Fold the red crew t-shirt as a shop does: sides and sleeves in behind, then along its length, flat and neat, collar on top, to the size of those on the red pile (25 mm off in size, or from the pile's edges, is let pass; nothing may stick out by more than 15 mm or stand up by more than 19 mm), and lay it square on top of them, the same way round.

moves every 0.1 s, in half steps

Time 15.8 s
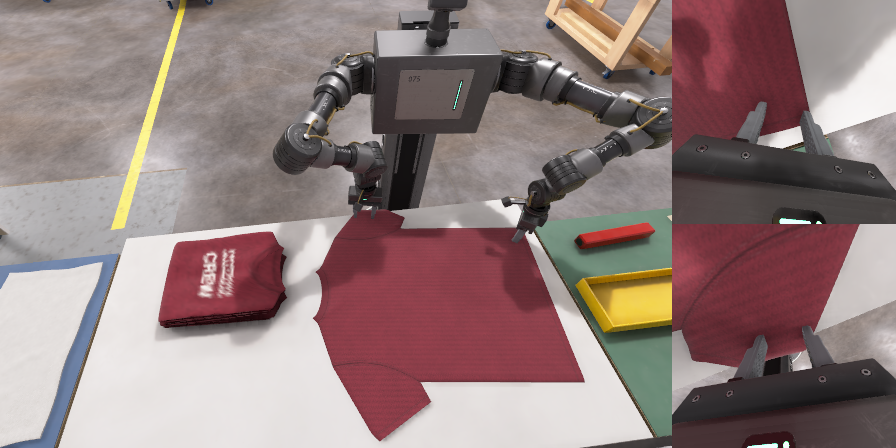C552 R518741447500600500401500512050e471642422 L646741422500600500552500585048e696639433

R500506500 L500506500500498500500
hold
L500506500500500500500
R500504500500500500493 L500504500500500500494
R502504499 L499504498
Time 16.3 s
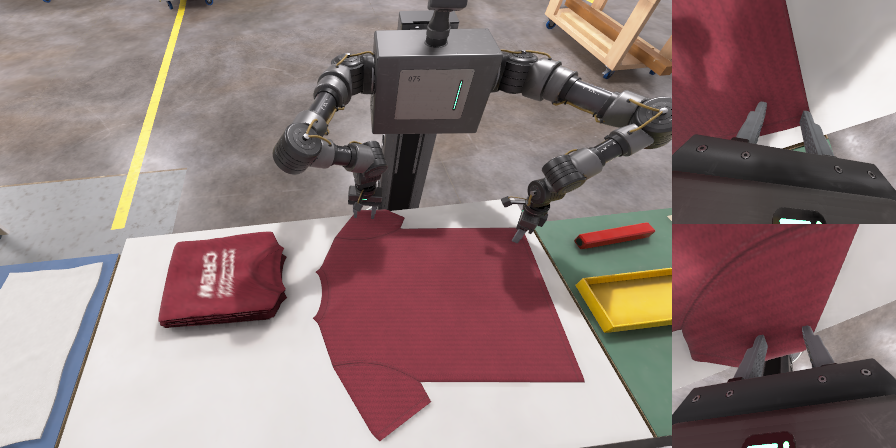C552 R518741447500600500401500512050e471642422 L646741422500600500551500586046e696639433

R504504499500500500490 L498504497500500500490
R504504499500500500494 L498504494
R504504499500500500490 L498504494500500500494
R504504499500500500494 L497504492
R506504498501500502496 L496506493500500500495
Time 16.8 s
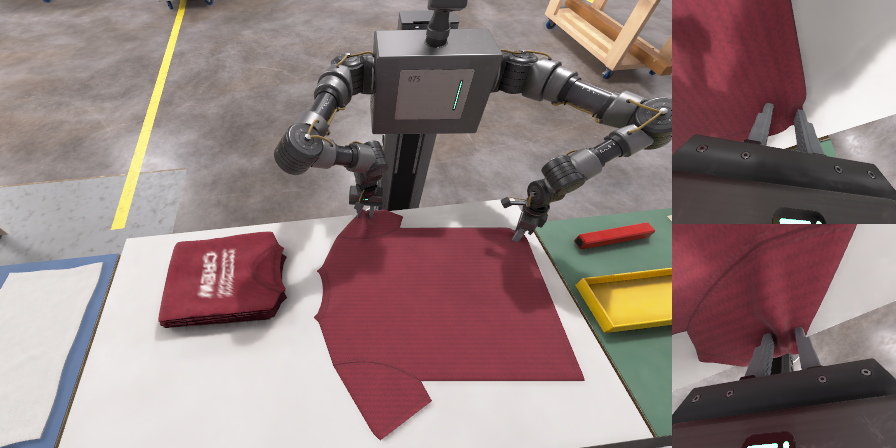C552 R519741447500600500401500512032e472642421 L645741421500600500551500586031e696639432

R506504498 L496506493
R507504500500500500490 L498504494500500500494
R507504500 L498504494
R506504498502500499493 L498504494500500500494
R506504498 L497506492
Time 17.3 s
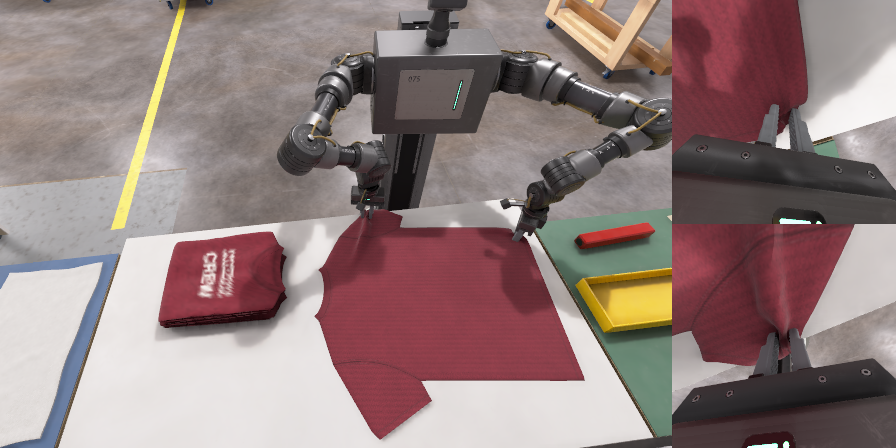C552 R521741447500600500401500512016e474642421 L645741420500600500551500586016e695639432

R504504499500500500494 L498504494500500500494
R506504498 L497504492
R506504498500500500497 L498506494500500500497
R506504498 L496506493
R506504498 L497504495
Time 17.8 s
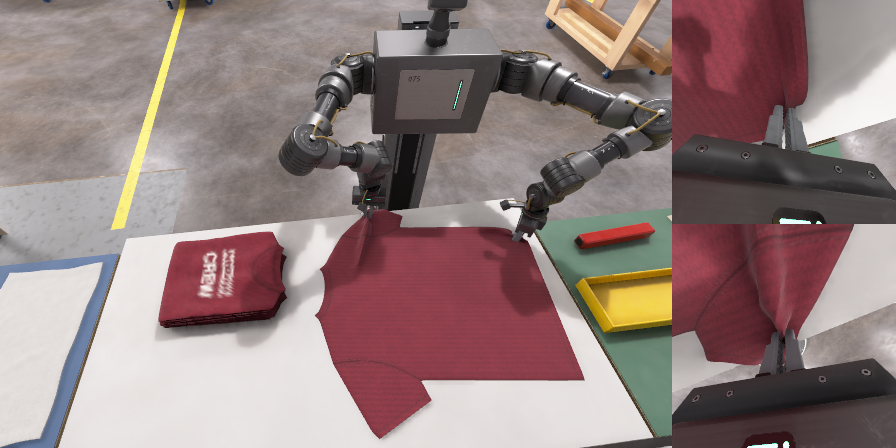C552 R522741447500600500401500512006e475642420 L644741419500600499551500586006e694639431

R506504498 L496504493
R506504498 L498506494501500502495
hold
R504504499500500500495
L501504497
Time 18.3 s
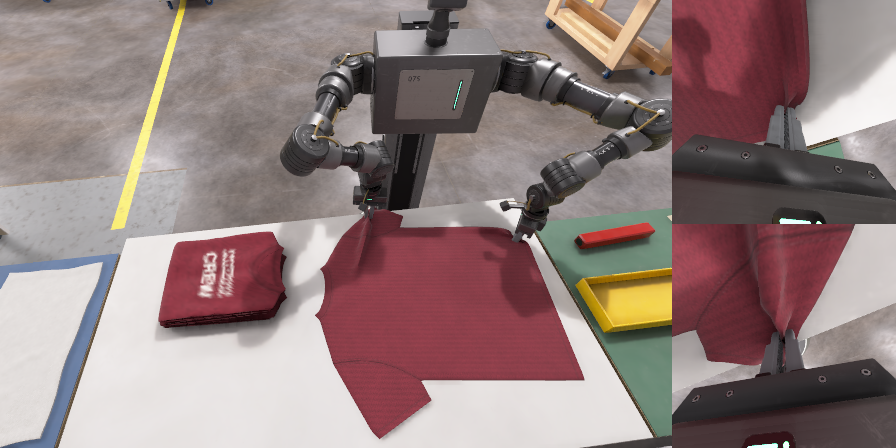C552 R522741447500600500401500512006e476642420 L643741418500600500551500586003e694639431

hold
R502504499
L499506498
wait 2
R501498497 L501502497
R500492493 L501498497502500499500
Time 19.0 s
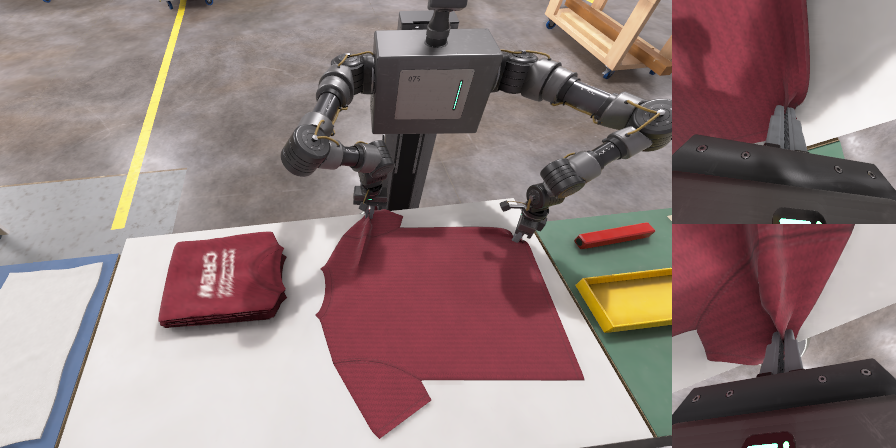C552 R523741447500600500401500512004e477642420 L643741418500600500551500586003e693639431

R499484488 L499494496
R499476484502500499500 L500490493502500499500
R498466479503500501500 L499484491503500501500
R499460474 L499480491504500499500
R500454471 L499480488504500499500
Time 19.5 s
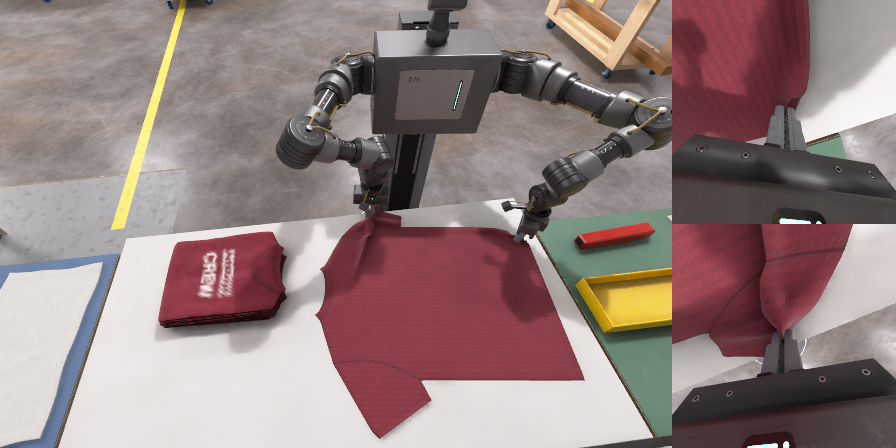C552 R522734442500600501401500512004e474635421 L643738416500600502551498586003e693636430

R499452469503500501500 L499480488507500500500
R499450467 L501478487507500500500
R499454467 L499478488507500500500
R498456465502500499500 L499480488
R498458465 L500482486504500499500
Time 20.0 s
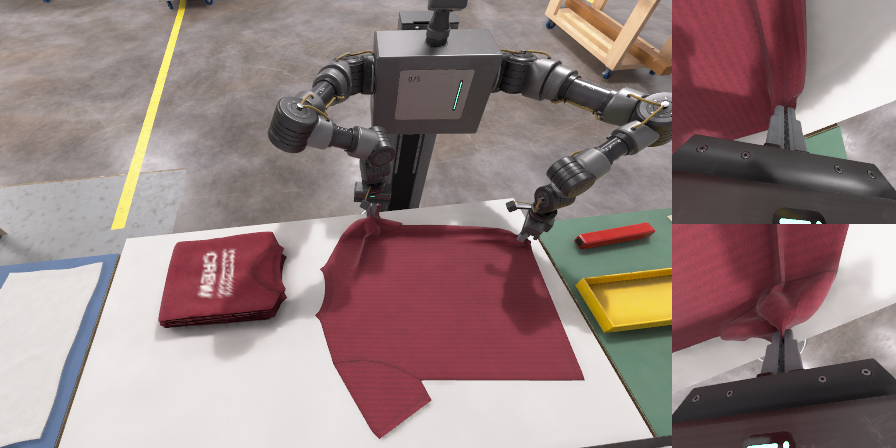C552 R522724435500600502401500512004e470624424 L643733414500600507551494586003e691633430

R497458463503500501500e487460513 L500482486507500500500
R499460462503500501500e493462512 L499482484507500500500
R499462460503500501500e495466511 L499482484507500500500
R499464460e495472511 L500484486
R498464458503500501500e498474508 L500484486506500498500
